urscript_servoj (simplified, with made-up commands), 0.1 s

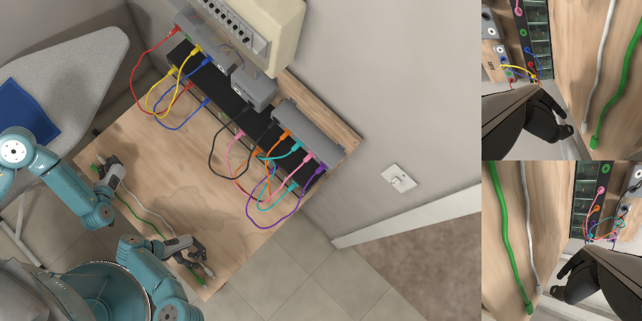R joints 123 14 -125 117 60 -107 84, 505 -201 52, 2 -79 -62, 100 0 4, 7, tips 15 31 124, 16 63 125, 7 44 74. L joints 124 17 -126 119 57 -106 84, 505 220 52, 3 79 -62, -100 0 -4, 7, tips 15 -31 125, 15 -63 126, 7 -44 74. Torso joints 194. Base. Camera 562 -316 1486, 17 17 -97, 71 -71 0
right: servoj([2.1461, 0.2386, -2.1798, 2.0349, 1.0402, -1.8716, 1.4692])
right: rq_move(236)
right: set_thumb([0.015, 0.031, 0.124])
right: set_index([0.016, 0.063, 0.125])
right: set_middle([0.007, 0.044, 0.074])
left: servoj([2.1603, 0.3009, -2.2031, 2.0844, 1.0033, -1.8566, 1.4600])
left: rq_move(236)
left: set_thumb([0.015, -0.031, 0.125])
left: set_index([0.015, -0.063, 0.126])
left: set_middle([0.007, -0.044, 0.074])
set_torso([0.194])
set_base([0.000, 0.000, 0.0000])

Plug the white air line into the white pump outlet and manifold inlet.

right: servoj([2.1440, 0.2377, -2.1813, 2.0263, 1.0384, -1.8662, 1.4628])
right: rq_move(235)
right: set_thumb([0.015, 0.030, 0.124])
right: set_index([0.015, 0.063, 0.126])
left: servoj([2.1583, 0.3008, -2.2048, 2.0760, 1.0011, -1.8506, 1.4538])
set_base([-0.017, 0.000, -0.0001])
